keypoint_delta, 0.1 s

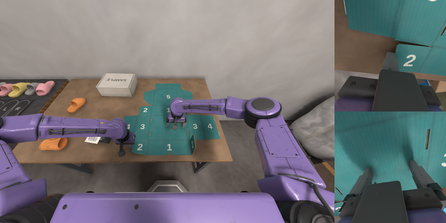R 57 656 382, 0 100 1, 100 0 1, 93. L -217 645 242, 3 100 0, 100 -3 0, 0. Base. Head 0 53. Camera 671, 0 79 61, 100 0 0

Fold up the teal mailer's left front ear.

R501512500495500498504500499 L498479502523496500523500500 B500500500
